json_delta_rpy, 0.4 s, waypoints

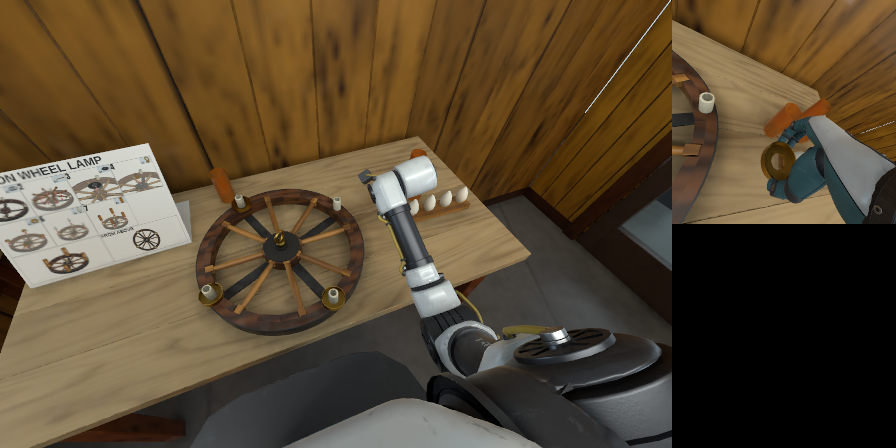R 511 -358 927, -1 0 -100, 90 -44 -1, 53, tips 14 12 124, 25 80 125, 7 80 125, -10 43 56, -22 42 51. Base. Camera 67 -30 1503, 58 -21 -78, -34 -94 0

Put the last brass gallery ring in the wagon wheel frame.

{"arm": {"position": {"x": 68.1, "y": 77.6, "z": -0.9}, "rotation": {"roll": 0.0, "pitch": -0.1, "yaw": 0.1}, "grip": 0.40, "thumb": {"thumb_x": 2.0, "thumb_y": 15.0, "thumb_z": -1.0}, "index": {"index_x": -1.6, "index_y": -8.0, "index_z": -0.8}, "middle": {"middle_x": -0.4, "middle_y": -7.0, "middle_z": -0.8}, "ring": {"ring_x": 0.2, "ring_y": -0.5, "ring_z": 0.1}, "little": {"little_x": 0.6, "little_y": -0.5, "little_z": 0.5}}, "base": {"forward": -0.1, "left": 0.0, "turn_left": 0.0}}
